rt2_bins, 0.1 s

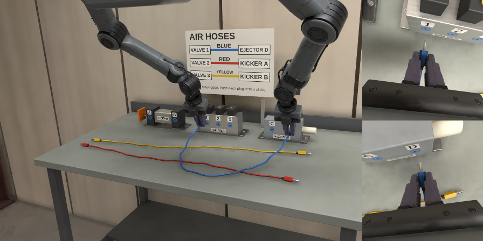R 491 -304 922, 44 1 -90, 4 -100 0, 14. L 473 73 923, 44 2 -90, 5 -100 0, 14. Base. Camera -869 -630 1420, 82 49 -30, 50 -87 -6

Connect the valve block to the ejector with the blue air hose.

0 129 128 127 128 128 128 255 129 128 127 128 126 127 255 128 128 128
